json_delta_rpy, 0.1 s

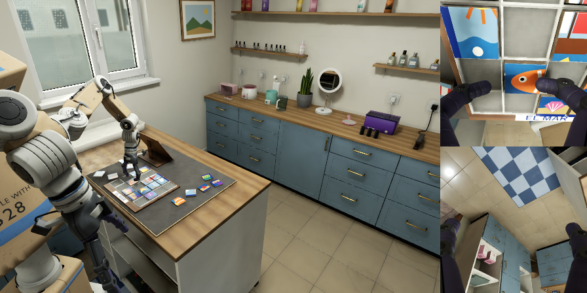R 439 -133 1249, 27 11 -96, -39 92 0, 126, tips 0 -74 146, 0 74 147. L 22 577 883, -8 -15 -98, 90 -44 0, 49, tips 0 33 134, 0 -33 132. Base. Camera 703 -439 1675, -18 86 -47, 98 20 0

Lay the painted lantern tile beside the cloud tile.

{"right": {"position": {"x": -0.3, "y": -0.1, "z": 0.1}}, "left": {"position": {"x": -11.5, "y": 21.0, "z": 3.1}, "rotation": {"roll": 3.0, "pitch": -0.8, "yaw": 7.3}, "grip": 0.42, "thumb": {"thumb_x": 0.0, "thumb_y": 1.1, "thumb_z": 0.2}}}
